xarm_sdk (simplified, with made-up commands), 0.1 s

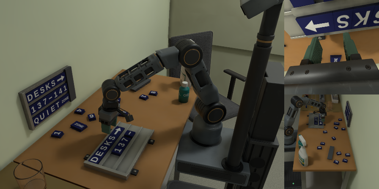R 480 212 58, 12 0 -99, 8 100 1, 48. Base. Camera 111 970 690, 24 -84 -49, -96 -27 0
arm.set_servo_cartesian([480.2, 212.0, 58.0, 179.5, 6.6, 175.5])
arm.set_gripper_position(434)
base.move(0.0, 0.0, 0.0)

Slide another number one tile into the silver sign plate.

arm.set_servo_cartesian([545.0, 228.2, 58.8, 179.4, 11.6, 177.0])
base.move(0.1, 0.0, 0.0)
